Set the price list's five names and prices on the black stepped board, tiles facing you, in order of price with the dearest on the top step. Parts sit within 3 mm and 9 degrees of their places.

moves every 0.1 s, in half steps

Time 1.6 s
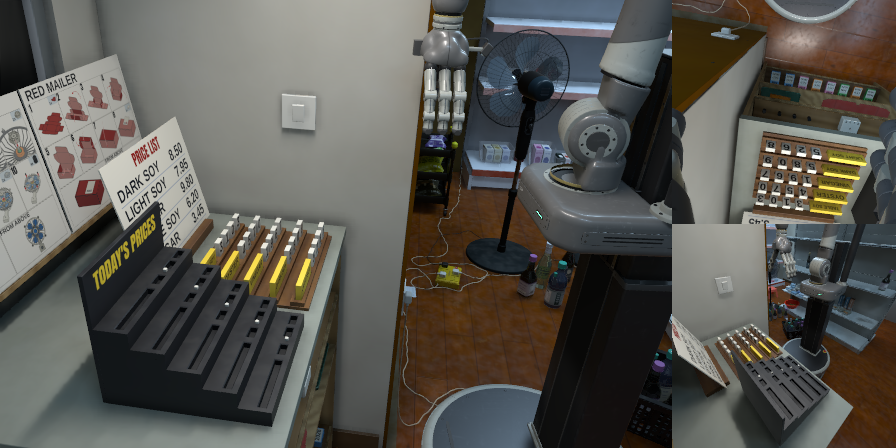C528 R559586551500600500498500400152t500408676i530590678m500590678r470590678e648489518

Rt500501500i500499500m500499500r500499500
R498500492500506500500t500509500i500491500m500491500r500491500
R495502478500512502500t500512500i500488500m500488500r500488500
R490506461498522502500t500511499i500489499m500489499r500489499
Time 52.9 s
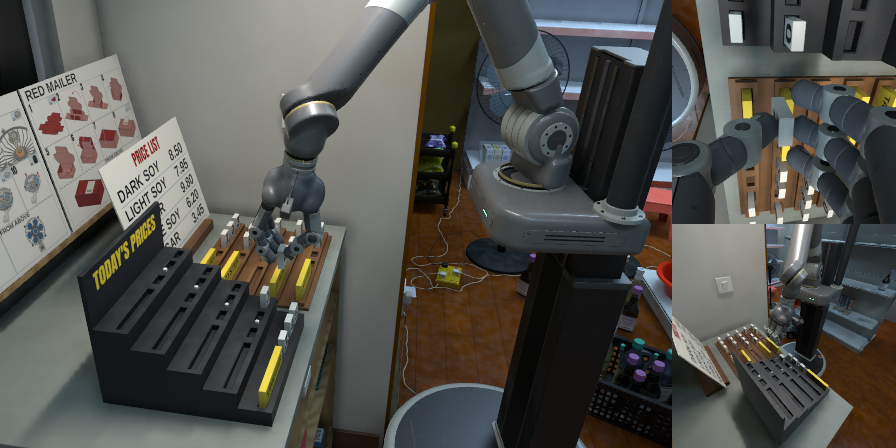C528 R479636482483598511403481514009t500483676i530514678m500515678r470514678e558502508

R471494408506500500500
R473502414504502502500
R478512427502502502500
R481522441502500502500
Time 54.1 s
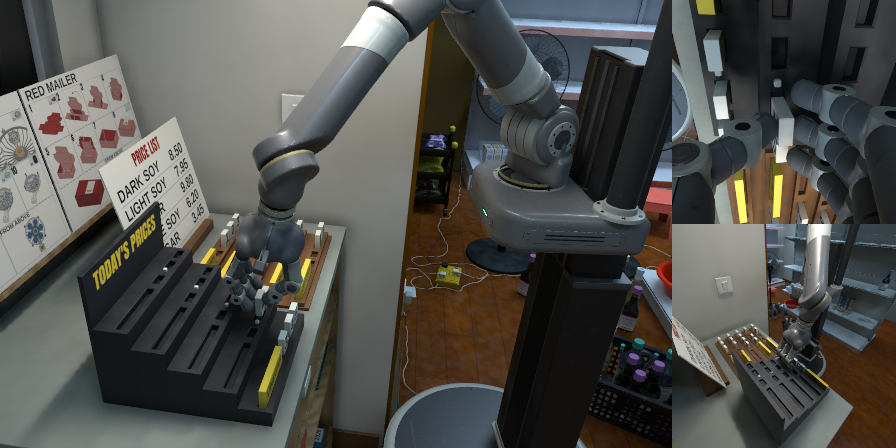C528 R471646459482597515403480515009t500483676i530514678m500515678r470514678e546515492

hold
R498502500
R498504500500498500500
R498508500
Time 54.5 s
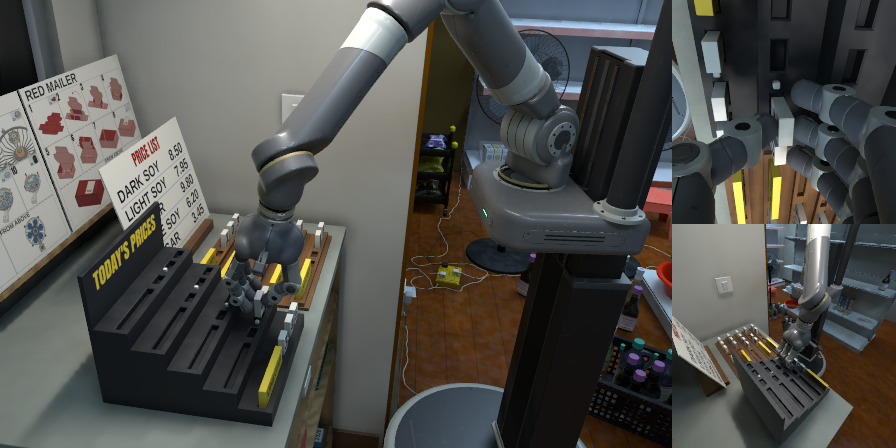C528 R471647459482597515403480514009t500483676i530514678m500515678r470514678e545516491

R500510500
R500510500
R500508500498500500500
R502512506488500501500
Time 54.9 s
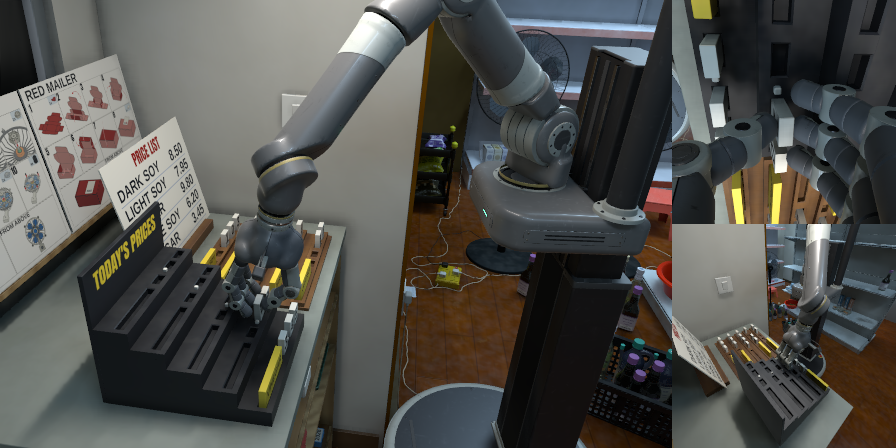C528 R471649459482598513403480514009t500483676i530514678m500515678r470514678e545517491

R501516514478500505500
R501510512482500503500
hold
R500502498498500500500
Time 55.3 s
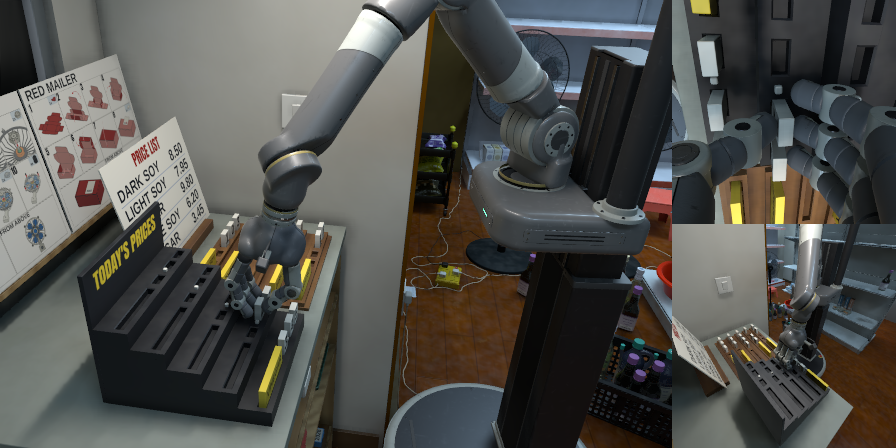C528 R471651460480598503403480516009t500483676i530514678m500515678r470514678e544515497

hold
hold
R500500500m500497499
Rt500501500m500499500
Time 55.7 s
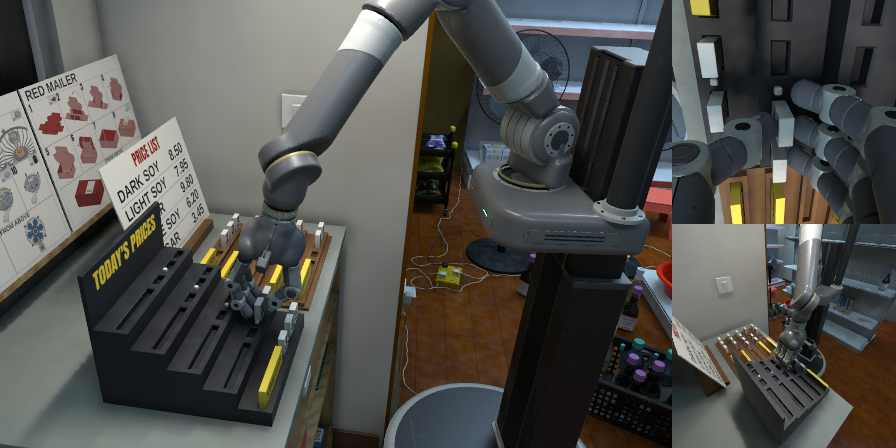C528 R471651460480598503403480516009t500483676i530514678m500515678r470514678e544515497

Rt500499500i500501500m500501500r500501500
Rt500498500i500503500m500502500r500503500
Rt500496500i500504500m500503500r500504500
Rm500503500
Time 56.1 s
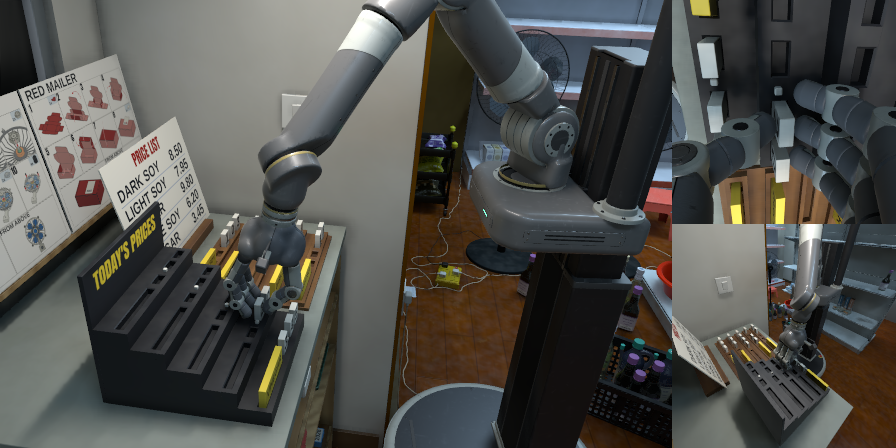C528 R471651460480598503403480516014t500481676i530517678m500518679r470517678e544515497

Ri500503500
Rr500501500
R500498500m500500499r500501500
R500488500
R502480504
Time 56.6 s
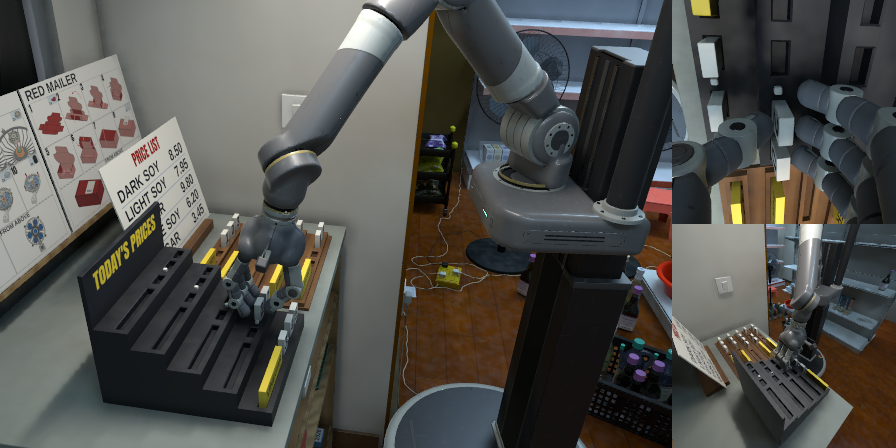C528 R471650460480598503403480516017t500479676i530519678m500519678r470518678e544514498

R507478522
R512482545
R517484565
R522488579
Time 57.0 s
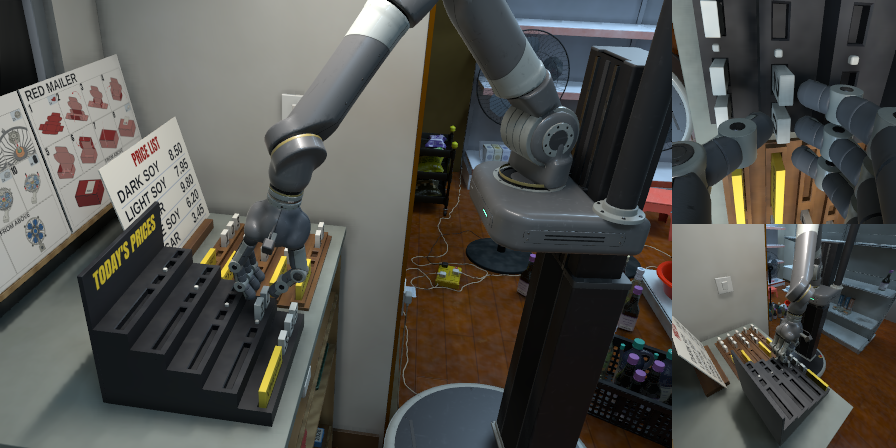C528 R473646469480598503403480516017t500479676i530519678m500519678r470518678e548510503

R525492589500500498500
R527496596
R529498602
R531500602500500498500
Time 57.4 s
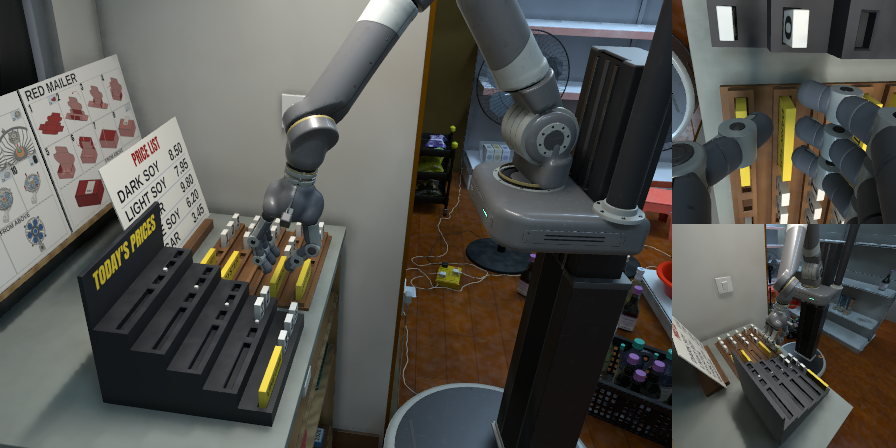C528 R479645491481598503403480516017t500479676i530519678m500519678r470518678e554504513

R531502604e521484555
R531506604500500498500
R531508604
R533508602
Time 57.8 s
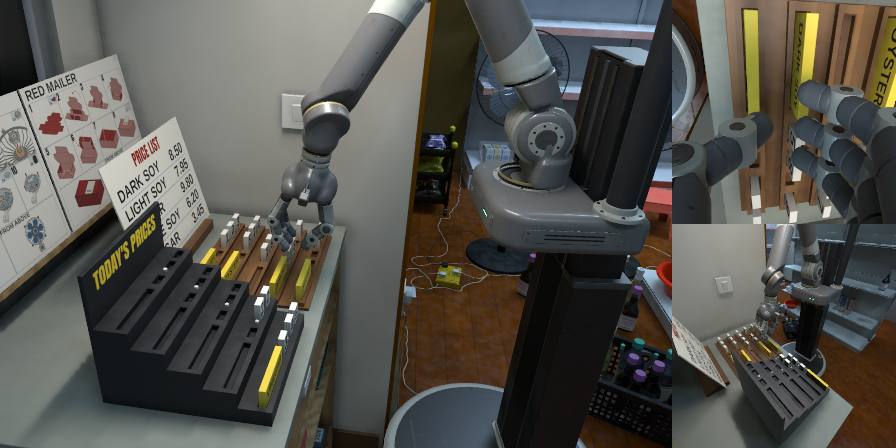C528 R486646514481598502403481516017t500479676i530519678m500519678r470518678e559501525

R531510600500500498500
R529512600
R527514592
R524514581502498498500
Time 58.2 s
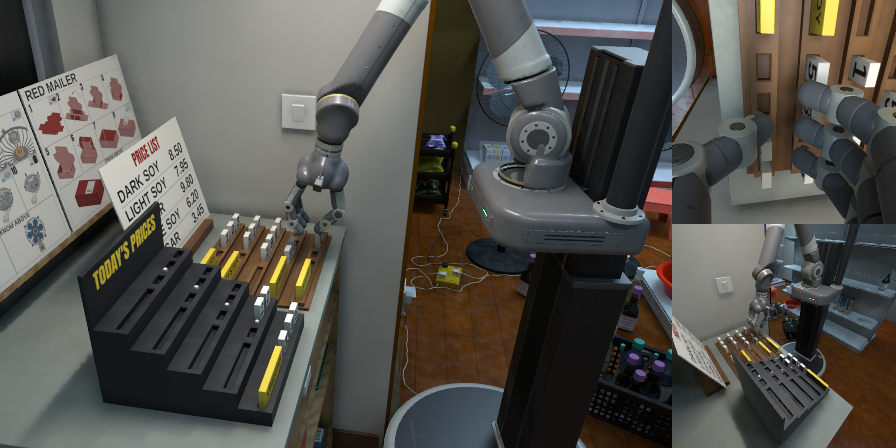C528 R493649535482598502403482516017t500479676i530519678m500519678r470518678e562500536

R520516567
R515518551
R508520528
R504520508
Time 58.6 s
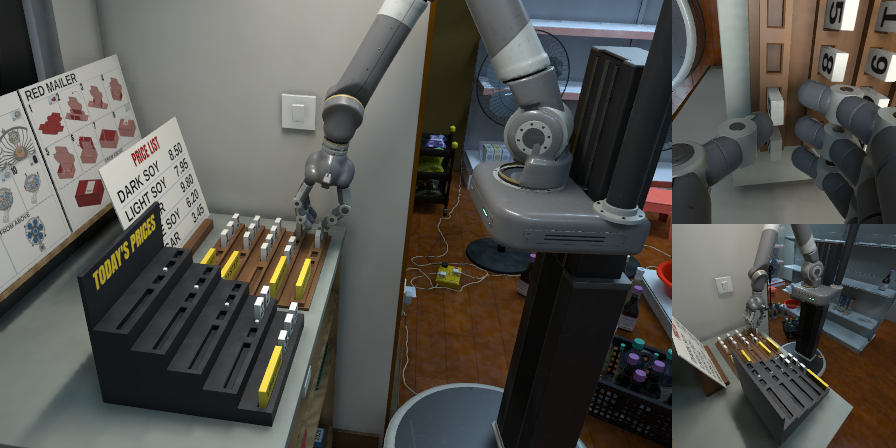C528 R496653547483598502403483515017t500479676i530519678m500519678r470518678e561502542

R500512500
hold
hold
R500516500500498500500
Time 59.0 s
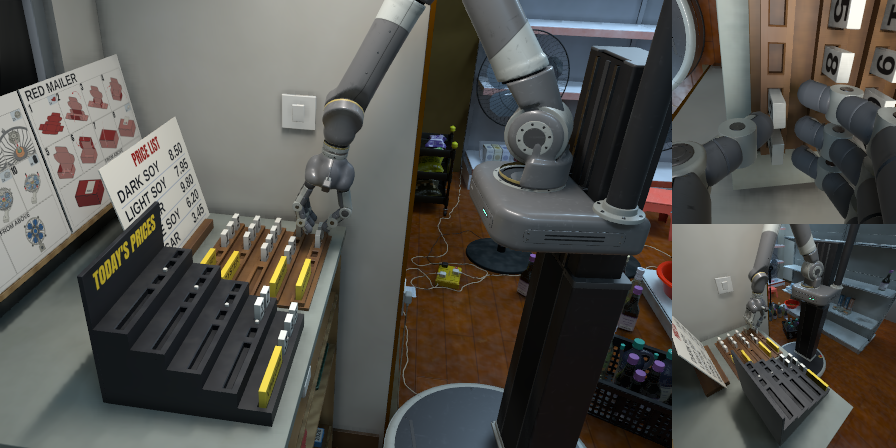C528 R496654547483598503403483515017t500479676i530519678m500519678r470518678e560502542

R498532498500496500500
R498532500
R500522500
R502512500
